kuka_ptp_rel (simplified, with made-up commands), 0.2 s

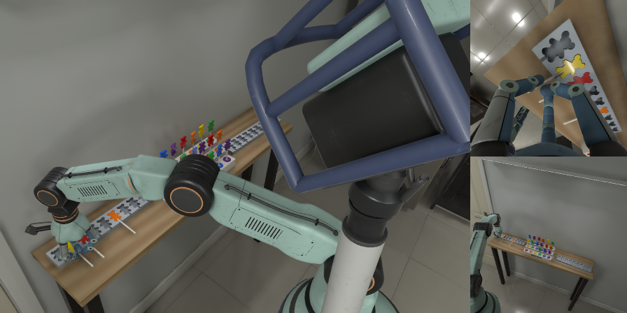R joints -27 61 46 -4 67 92, 596 314 39, 0 0 -100, 44 -90 0, 11, tips 0 -17 147, -6 -3 134, -15 9 147. Torso joints 291. Base. Camera -62 537 908, 44 -63 -64, -77 -63 9

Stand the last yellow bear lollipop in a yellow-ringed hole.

PTP_REL {A1 -0.03, A2 0.23, A3 -0.40, A4 -0.07, A5 0.51, A6 0.08}
GRIP(11.5)
